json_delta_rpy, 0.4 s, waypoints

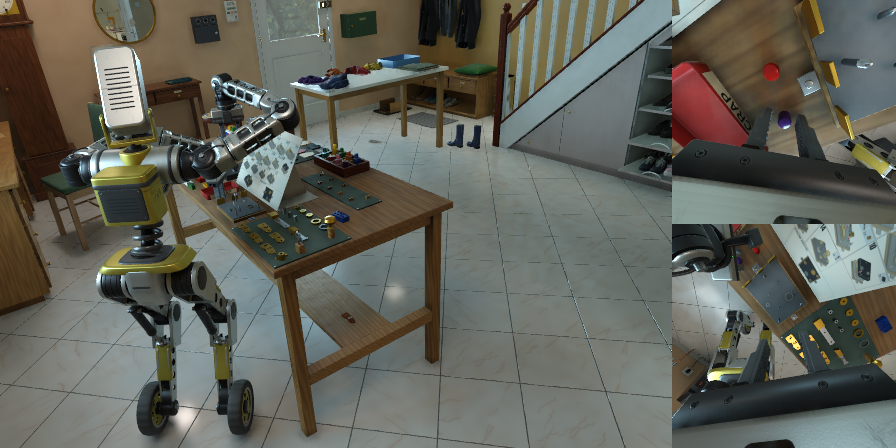R 301 -241 1101, -1 0 -100, 19 -98 0, 42. L 434 -106 816, 0 0 -100, -100 6 0, 34. Base. Camera -1430 -768 1609, 89 9 -45, 6 -99 -8

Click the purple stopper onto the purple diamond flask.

{"right": {"position": {"x": 0.1, "y": 0.2, "z": 0.1}}, "left": {"position": {"x": 0.4, "y": 0.6, "z": -2.2}}, "base": {"forward": -0.2, "left": 0.0, "turn_left": 0.0}}
